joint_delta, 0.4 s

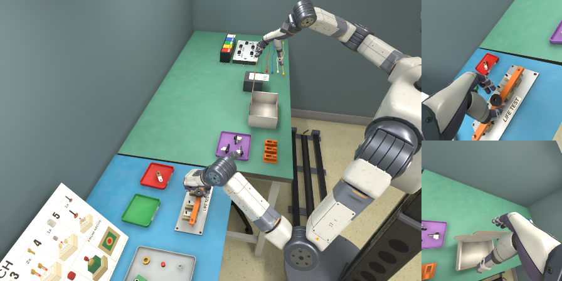R joints 93 35 -68 99 -117 95 -122, 599 -126 373, 0 0 -100, 100 0 0, 96, tips 15 -12 123, 21 106 124, 4 106 125, -13 107 122, -28 104 102. L joints 7 28 14 109 28 -82 1, 517 407 75, 1 0 -100, -100 -7 -1, 43, tips 15 -18 124, 24 -75 125, 6 -76 125, -10 -41 65, -21 -38 58. Torso joints 719. Camera 81 846 886, 48 -56 -67, -76 -66 0

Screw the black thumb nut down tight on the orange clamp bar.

L535500498607436356630517t500508500i500491500m501491500r500500500l500499501
